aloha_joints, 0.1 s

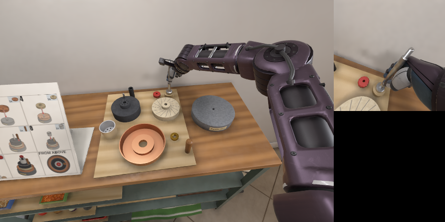R joints 100 23 -122 66 81 -35 72, 684 -93 102, 5 29 -96, 98 -18 0, 4, tips 13 30 105, 20 46 105, 5 47 105, -8 34 52, -17 34 47. Torso joints 669. Base. Camera 130 -12 528, 66 -8 -75, -13 -99 0
[1.741, 0.410, -2.125, 1.159, 1.420, -0.615, 1.255, 0.05, 0.013, 0.030, 0.105, 0.020, 0.046, 0.105, 0.005, 0.047, 0.105, -0.008, 0.034, 0.052, -0.017, 0.034, 0.047, 0.669, 0.000, 0.000, 0.000]

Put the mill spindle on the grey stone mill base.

[1.741, 0.410, -2.125, 1.159, 1.420, -0.615, 1.255, 0.00, 0.014, 0.042, 0.101, 0.018, 0.040, 0.103, 0.005, 0.042, 0.103, -0.008, 0.034, 0.050, -0.017, 0.034, 0.045, 0.669, 0.000, 0.000, 0.000]
